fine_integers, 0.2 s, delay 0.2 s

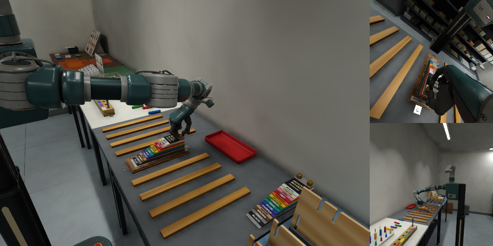R 545 -93 86, -1 -1 -100, -99 11 1, 4, tips 16 33 107, 20 59 109, 6 45 63, -10 42 56, -22 41 51. Base. Camera 119 -808 598, 47 74 -47, 85 -53 0
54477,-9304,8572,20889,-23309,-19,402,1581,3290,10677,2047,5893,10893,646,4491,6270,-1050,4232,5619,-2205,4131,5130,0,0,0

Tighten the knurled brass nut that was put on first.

54563,-9409,8483,20878,-23311,-1,876,1455,3042,10669,1870,6278,10889,647,4493,6261,-1071,4251,5598,-2203,4026,5130,2,10,-1
